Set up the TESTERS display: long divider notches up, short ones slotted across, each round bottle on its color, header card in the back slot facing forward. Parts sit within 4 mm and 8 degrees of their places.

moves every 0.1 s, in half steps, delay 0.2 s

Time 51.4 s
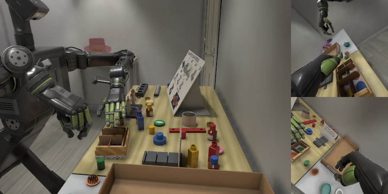C520 R454577382500600500600500498012t515533625i523560625m506560626r490540566l479539560e371549337 L466603451501596472502528596000t554413587i517399625m503403626r484393619l461391596e471559563

Lt481523493i502518496m501506480l510521465
Li501507498
Lt496503498m500500495l501500495
L498500502t498502499i500501500m500500496l500500496
L498504502
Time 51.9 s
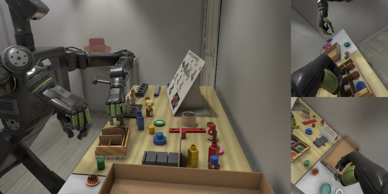C520 R454577382500600500600500498012t515533625i523560625m506560626r490540566l479539560e371549337 L466603451501596472502528596000t523455581i518452625m506457578r490460567l477461563e471559563

L498506502l500500499
L500508502
L498508502
L498506502
L498504502
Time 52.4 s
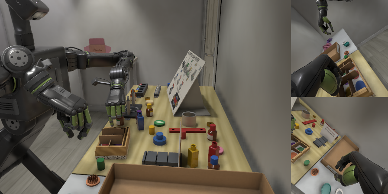C520 R454577382500600500600500498012t515533625i523560625m506560626r490540566l479539560e371549337 L466605451501596472502528596000t521456580i518452625m506457574r490460566l478461560e471560563

hold
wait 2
L500500502
L500504502
L498508502
L498510502
